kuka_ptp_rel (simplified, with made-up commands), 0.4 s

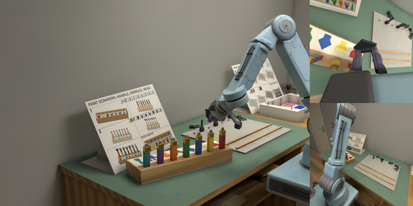R joints -5 26 54 131 -111 77 73, 439 228 1023, 72 -22 -66, 22 -83 51, 21. Torso joints 519. Base. Camera -519 1579 1526, 66 -70 -26, -73 -69 0

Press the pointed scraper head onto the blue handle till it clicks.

PTP_REL {A1 -9.74, A2 2.56, A3 2.36, A4 -3.18, A5 -1.70, A6 13.36, A7 24.49}
GRIP(0.1)
